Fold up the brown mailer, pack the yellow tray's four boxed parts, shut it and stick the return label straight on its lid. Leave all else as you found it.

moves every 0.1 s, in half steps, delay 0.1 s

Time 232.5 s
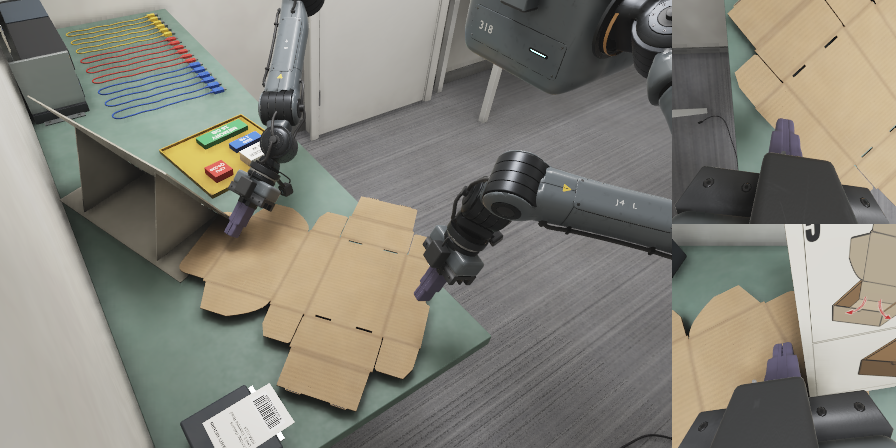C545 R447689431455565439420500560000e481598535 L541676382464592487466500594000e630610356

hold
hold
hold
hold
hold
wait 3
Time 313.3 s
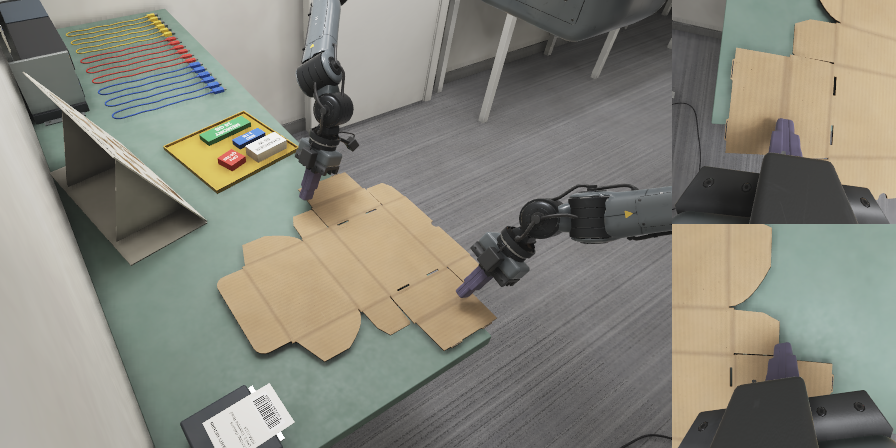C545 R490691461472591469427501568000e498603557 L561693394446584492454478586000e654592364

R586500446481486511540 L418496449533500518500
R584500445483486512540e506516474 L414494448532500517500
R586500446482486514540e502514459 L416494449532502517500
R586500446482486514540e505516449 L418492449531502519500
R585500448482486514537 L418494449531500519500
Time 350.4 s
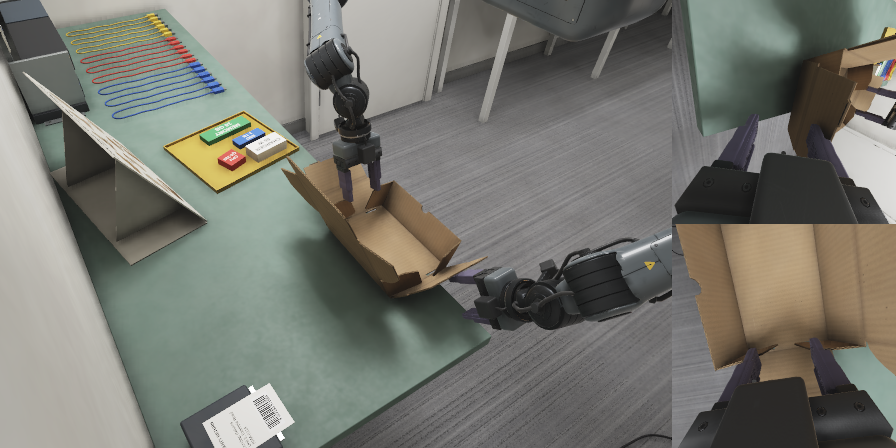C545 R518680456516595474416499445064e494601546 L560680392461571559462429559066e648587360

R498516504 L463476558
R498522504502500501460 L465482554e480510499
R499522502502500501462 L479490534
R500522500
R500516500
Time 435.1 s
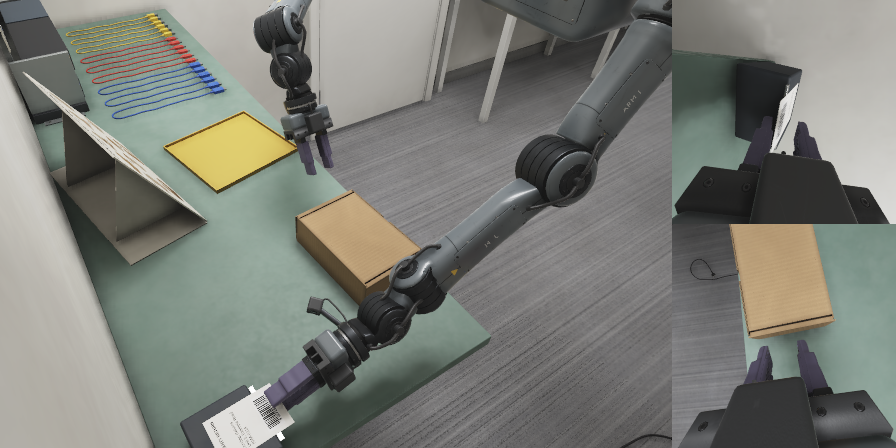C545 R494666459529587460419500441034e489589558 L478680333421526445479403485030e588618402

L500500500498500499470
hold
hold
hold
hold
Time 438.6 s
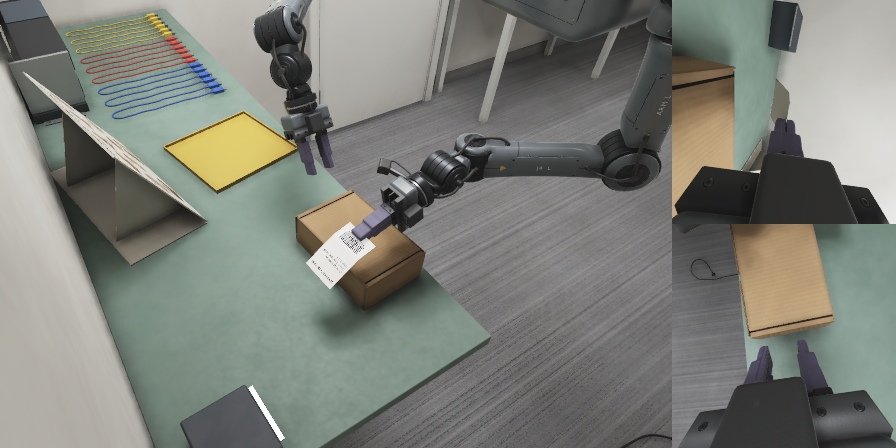C545 R494666459529587460419500441034e489589557 L513662410423526442479403485000e641636440

L534506592e518492555
L533522584500498500500e516492550
L531534570
L520534541
L509530513
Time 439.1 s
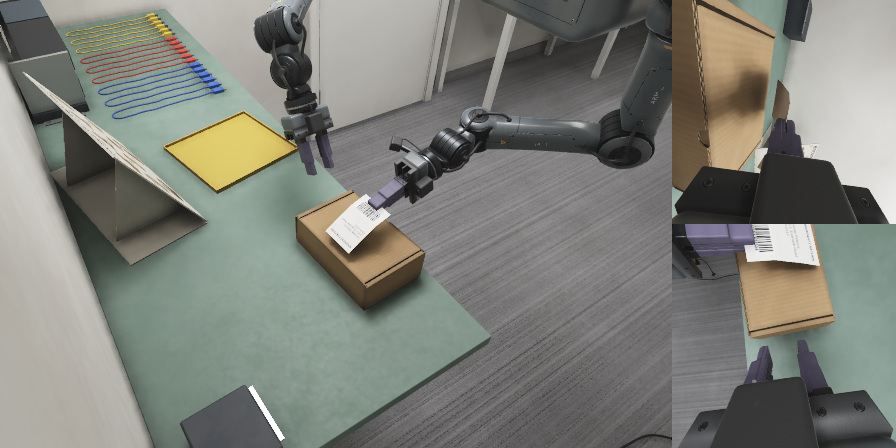C545 R494667460529587460419500441034e489589558 L522668433423526441480403485000e644634452

L504526502
L505526503
L506526505
L506526505
L505526503
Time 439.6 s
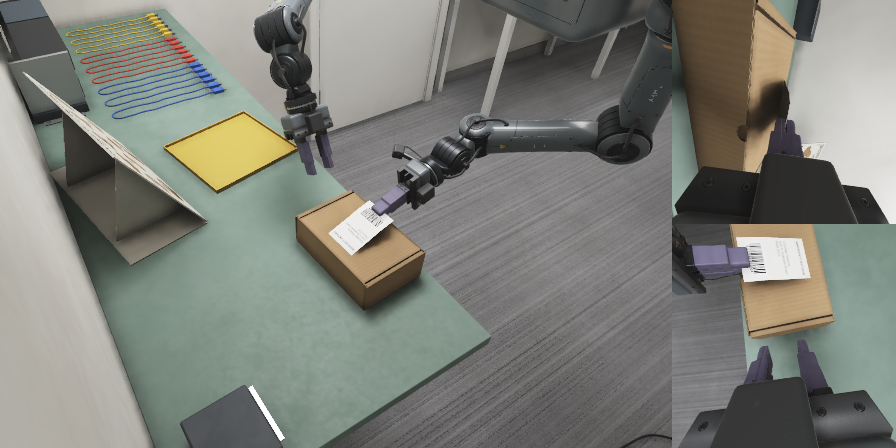C545 R494667460529587460419500441034e489589558 L524675434423525441480403485000e644634453

L504524502
hold
L499498502500500500510
L499496502500500500509
hold
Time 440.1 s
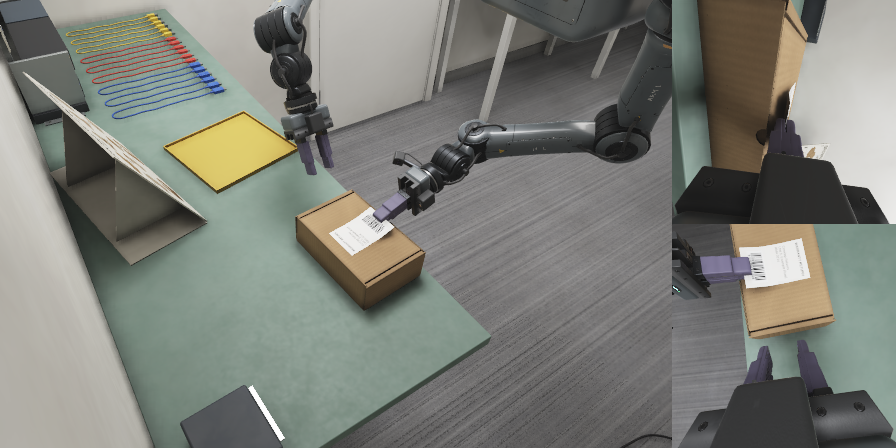C545 R494666459529587460419500441034e489589558 L524678434423525441480403485000e643633454

hold
hold
hold
hold
hold
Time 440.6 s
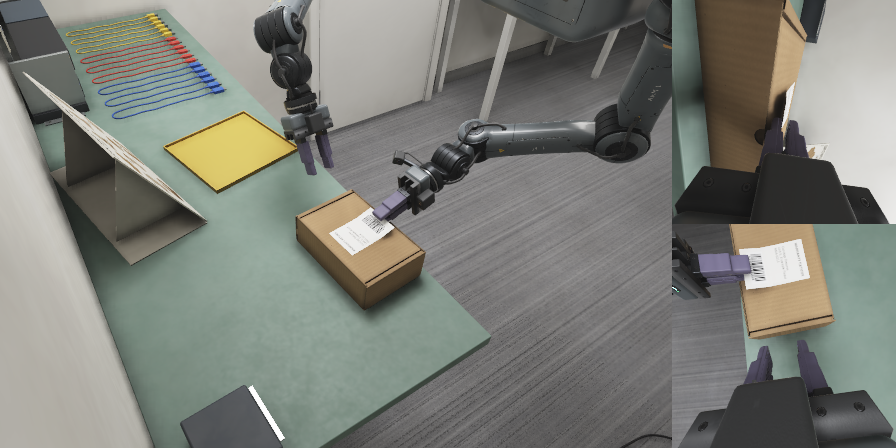C545 R494667459529587460419500441034e489589558 L524678434423525441480403485008e643633454

R516510461503498504500
R533518423506498505500
R541520405508498506500e495518400
R542520409508498506500
R538518412508500506500
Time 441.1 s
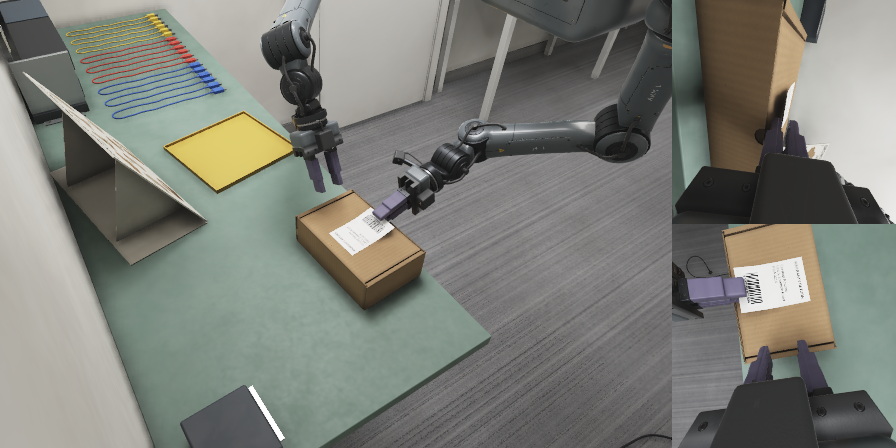C545 R503671441526590465420500440034e489593537 L524678434423525441480403485009e643633454

R540520413506500505500
R538524416506498505500 L501500498
R532528429506498505500
R518532458
R507536486 L503500504
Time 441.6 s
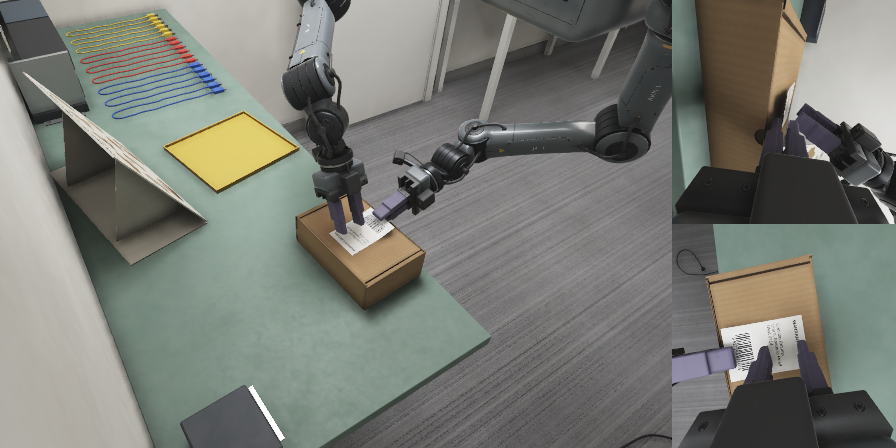C545 R512677422523593470421500439034e495596514 L524678434423525441480403485009e643633454

R500524500 L518500518
R499510502 L537498529
R501510503 L551490531e539490506
R501506503 L556478527501500498540e547488498
R503492504 L560476491504500495540e561488478
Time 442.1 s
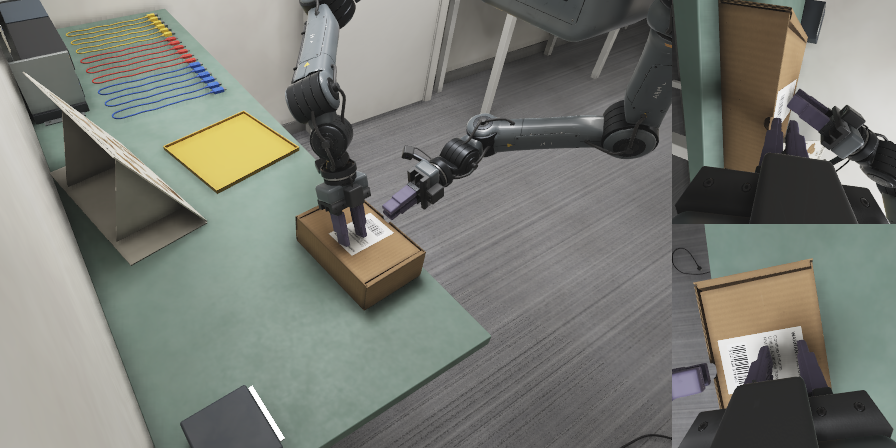C545 R512680421522593470421499439034e496597513 L533676441423526441479403485009e652631455

R509478509 L563478453505500494540e570488456
R535480524 L561482429506500492540e570484443
R556496540 L558484426506500492540e564480440
R543518534 L560486427506500492540e561476438
R516528512 L559486424506500492540e558470435
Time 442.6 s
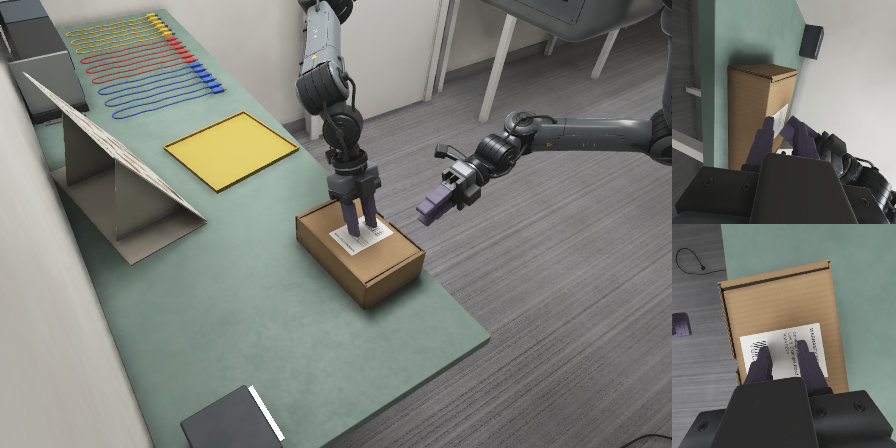C545 R520678428522593470421499439034e495600520 L550671426425535443472406479041e671626440

R501518498 L556484420506500492532e554466433
R498500499500500500540 L553486428506500492500e548464437
R497466507501500498540 L533494458503500495500e527478462
R491430518499502497540 L509498486
R475434548495508497540
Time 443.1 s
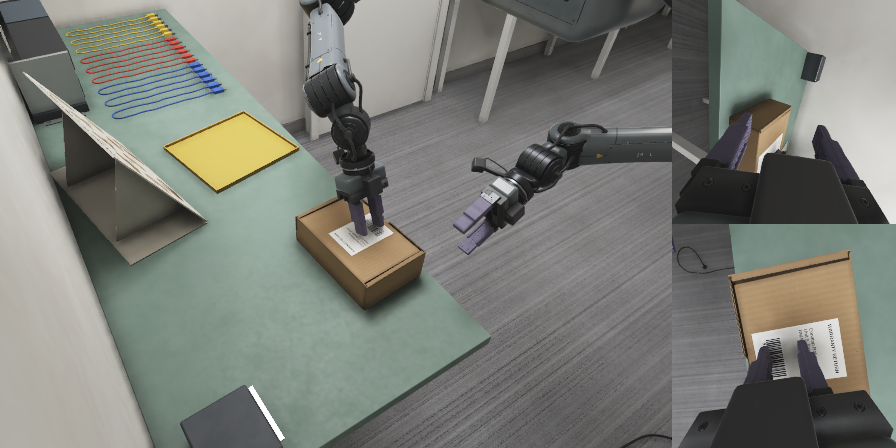C545 R521675429523592470420500439037e493598523 L563668410428542445466409475080e681619427

R466460575491514496536
R465476587490516493500e487484620 L503500504
R463478586488514492500
R463478586488514492500
R463478586490516493500
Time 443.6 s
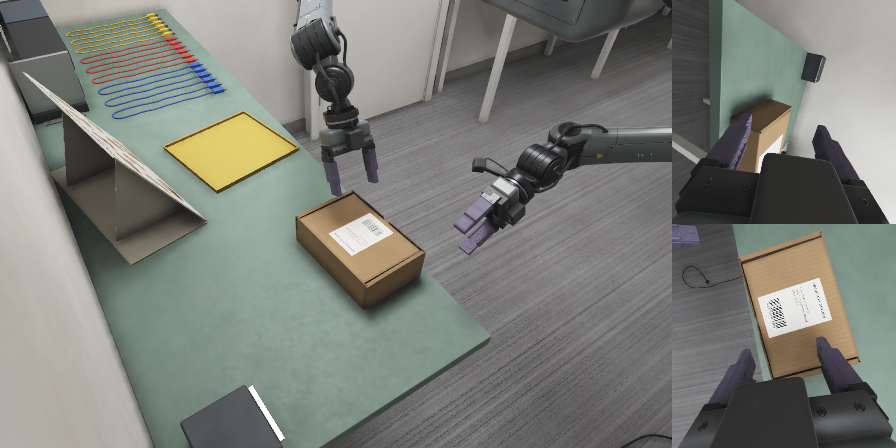C545 R510664452523588457412499452080e491593555 L562668410428542445466409475080e681619427

R463480586490516493500
R461480586490516493500
R460480587487516494500
R464480580489514495500
R478488550
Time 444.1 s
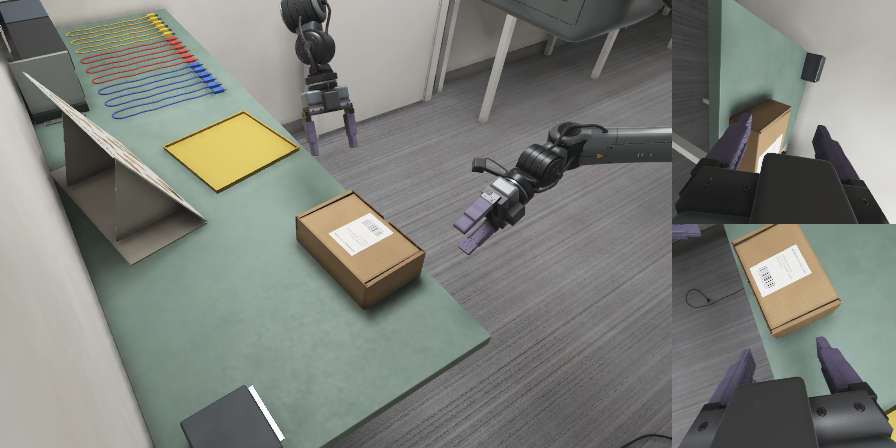C545 R500659474520582447406500465080e498581584 L562668410428542445467409475080e681619427

R491496514498502499500
R499500497498500499500
hold
hold
hold
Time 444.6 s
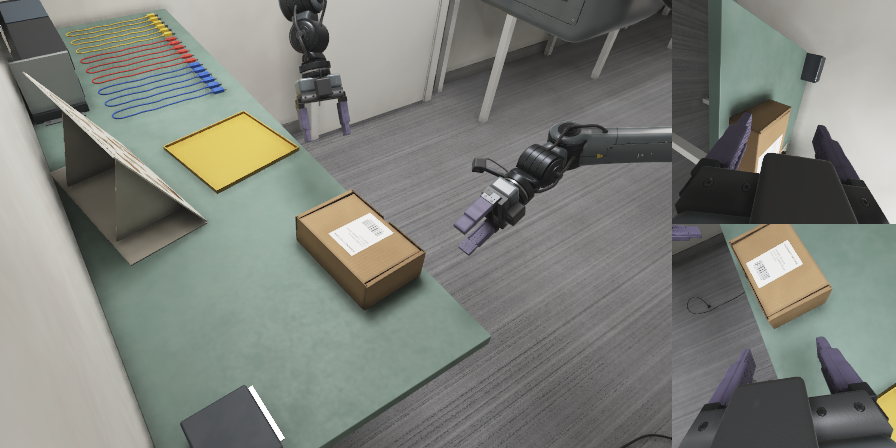C545 R498658478520581445406501466080e499580586 L562668410428542445466409475080e681619428

R501500498
hold
hold
hold
hold
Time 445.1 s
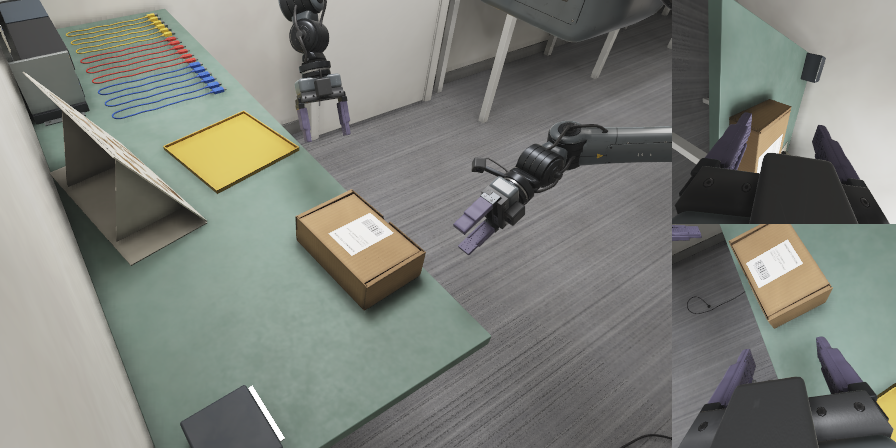C545 R498658477520581445406501466080e499580586 L562668410428542445466409475080e681619428

hold
hold
hold
hold
hold
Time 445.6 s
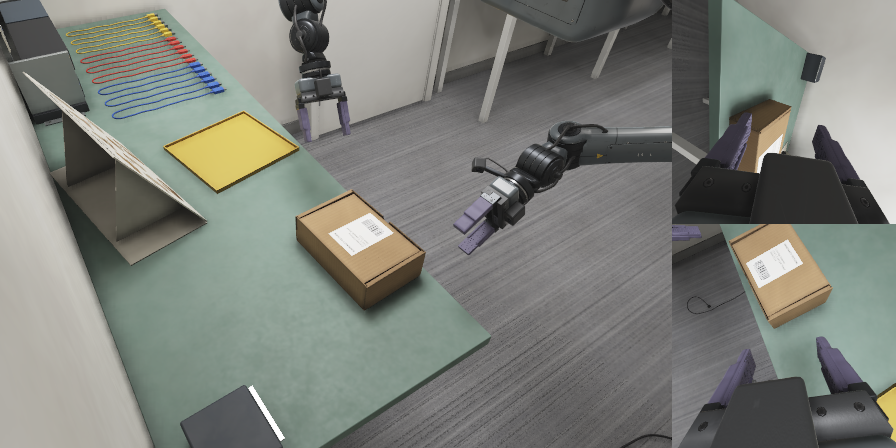C545 R498658477520581445406501466080e499580586 L562668410428542445467409475080e681619428

done
